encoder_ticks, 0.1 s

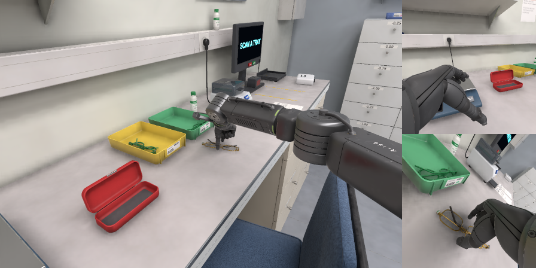R joints 84 47 -86 36 54 -68 75, 630 -590 17, 8 2 -100, 23 -97 0, 31, tips 13 9 105, 13 69 105, 5 37 62, -8 34 56, -18 33 50. L joints 32 39 -32 135 28 -62 73, 500 61 130, 33 -68 -66, -92 -8 -38, 81, tips 13 10 103, 18 -89 104, 3 -89 105, -11 -90 102, -24 -88 86. Torso joints 697. Camera 255 58 434, 52 -73 -45, -82 -57 -2
3000,2588,1072,2461,2661,1269,2897,31,13,9,105,13,69,105,5,37,62,-8,34,56,-18,33,50,2418,2490,1688,3579,2366,1343,2880,81,13,10,103,18,-89,104,3,-89,105,-11,-90,102,-24,-88,86,697

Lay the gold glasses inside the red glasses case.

2988,2580,1075,2447,2661,1283,2899,31,13,9,105,13,70,105,5,37,62,-9,34,56,-18,33,50,2418,2489,1687,3577,2367,1344,2879,81,13,10,103,18,-89,104,3,-89,105,-11,-90,102,-24,-88,86,697
